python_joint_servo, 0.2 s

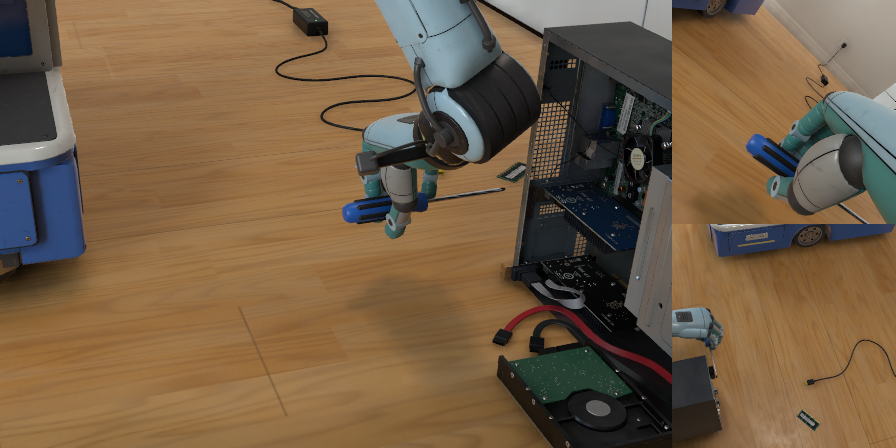R joints -59 105 14 28 46 71 -156, 436 596 91, -25 8 -97, -97 -5 24, 7, tips 18 43 148, 25 69 149, 5 67 148, -15 70 145, -33 66 130. Camera 1283 236 573, -83 29 -47, 32 95 3
arm.servo_j([-1.031, 1.826, 0.252, 0.483, 0.807, 1.246, -2.720])
arm.gripper.move(0.007)
arm.move_thumb(0.018, 0.043, 0.148)
arm.move_index(0.025, 0.069, 0.149)
arm.move_middle(0.005, 0.067, 0.148)
arm.move_ring(-0.015, 0.070, 0.145)
arm.move_little(-0.033, 0.066, 0.130)

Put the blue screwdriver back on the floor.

arm.servo_j([-1.067, 1.689, 0.380, 0.610, 0.825, 1.075, -2.755])
arm.gripper.move(0.006)
arm.move_thumb(0.018, 0.044, 0.148)
arm.move_middle(0.005, 0.067, 0.149)
arm.move_little(-0.033, 0.065, 0.130)
